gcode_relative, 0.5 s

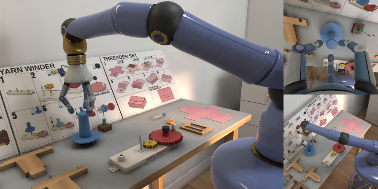R 653 112 130, 0 0 -100, -58 -81 1, 49, tips 0 -33 146, 28 16 147, -28 16 147. Base. Camera 80 646 378, 51 -82 -26, -85 -52 -3

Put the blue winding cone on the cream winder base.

G91 G1 X1.3 Y-1.6 Z-31.1 A0.0 B0.0 C0.0 S49.0
